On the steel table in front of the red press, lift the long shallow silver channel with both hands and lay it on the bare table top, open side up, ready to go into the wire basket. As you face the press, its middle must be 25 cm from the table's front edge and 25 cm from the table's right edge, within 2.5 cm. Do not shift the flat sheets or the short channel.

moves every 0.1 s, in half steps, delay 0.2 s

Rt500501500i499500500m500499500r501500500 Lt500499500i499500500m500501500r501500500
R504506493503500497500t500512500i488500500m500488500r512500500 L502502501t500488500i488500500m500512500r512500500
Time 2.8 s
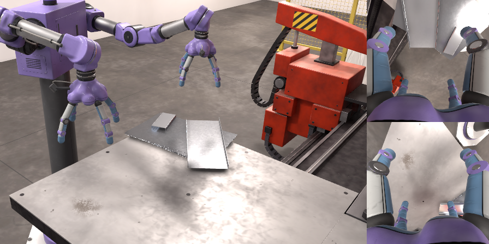C527 R423663555500600500570500571195t500390679i609500679m500609679r391500679 L520660678500600500430500429195t500610679i610500679m500390679r390500679

R510518480505500491500 L503504500i488500500m500512500r512500500
R516532466509500484500t500510499i489500499m500490499r510500499 L506510500497498500500t500490500i489500500m500511500r511500500
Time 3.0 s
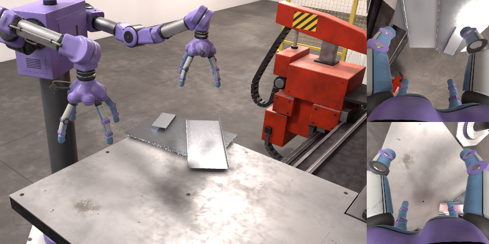C527 R423663555500600500570500571195t500392679i608500679m500608679r392500679 L520660678500600500430500429195t500608679i608500679m500392679r392500679

R522544460513498477500t500506499i490500499m500490499r510500499 L507512501t500494500i489500500m500511500r511500500
R524550460514496472500t500505500i489500500m500489500r511500500 L509514505496498499500t500495500i489500500m500511500r511500500
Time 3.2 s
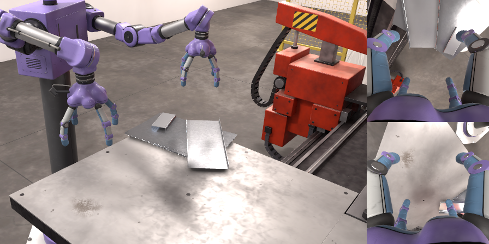C527 R424665552504600503570495571176t500402679i598500679m500598679r402500679 L521660678500600500430500429177t500598679i598500679m500402679r402500679

R526550464512496471500t500505500i488500500m500488500r512500500 L510514504494498500500t500495500i489500500m500511500r511500500
R527548473511496470500t500507500i487500500m500487500r513500500 L510516504t500493500i489500500m500511500r511500500
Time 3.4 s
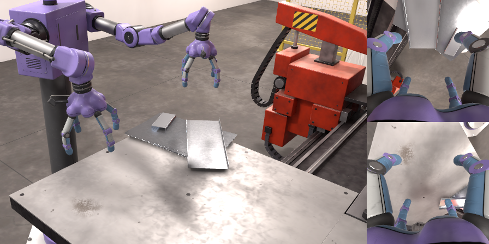C527 R427670548513599508568485572166t500406679i591500679m500592679r408500679 L522662678500600499431499428166t500594679i592500679m500408679r408500679

R528544480509494468500t500508500i488500500m500488500r512500500 L510516504497498500500t500492500i489500500m500511500r511500500
R527542484508494470500t500509500i488500500m500488500r512500500 L509514502496498499500t500492500i489500500m500511500r511500500
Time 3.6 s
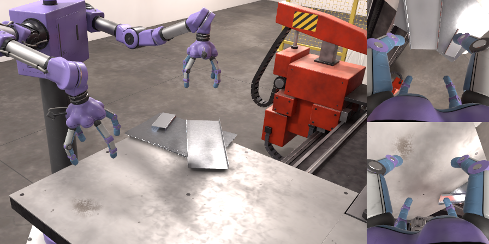C527 R430676545523596513565475572155t500409679i584500679m500584679r416500679 L523663679500600496431497428156t500591679i585500679m500415679r415500679

R529538491506496468500t500509500i488500500m500488500r512500500 L510514504496498499500t500491500i489500500m500511500r511500500
R532532494505496467500t500509500i488500500m500488500r512500500 L510514504496498499500t500491500i488500500m500512500r512500500
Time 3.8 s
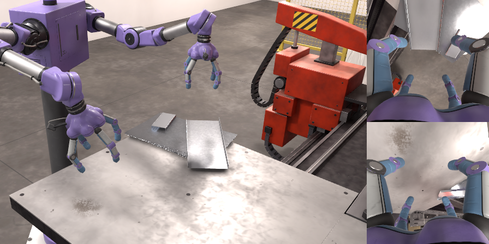C527 R433680543533593517560465572142t500415679i576500679m500577679r424500679 L524665679500600495432497427143t500585679i578500679m500422679r422500679

R532528497505496467500t500509500i488500500m500488500r512500500 L509514502t500491500i488500500m500512500r512500500
R534524498502498467500t500509500i488500500m500488500r512500500 L510514504496500499500t500491500i488500500m500512500r512500500
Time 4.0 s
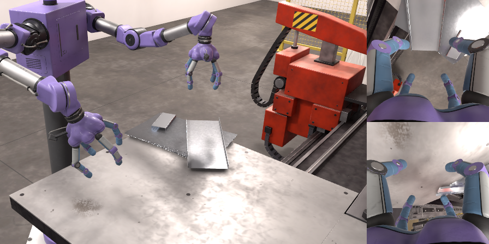C527 R437684543543588520554457572129t500421679i569500679m500569679r431500679 L525667679500600494432496427131t500580679i571500679m500429679r429500679

R536522502499500467500t500511500i488500500m500488500r512500500 L512514505494498500500t500489500i488500500m500512500r512500500
R534516503499500467500t500512500i488500500m500488500r512500500 L509514502t500488500i488500500m500512500r512500500
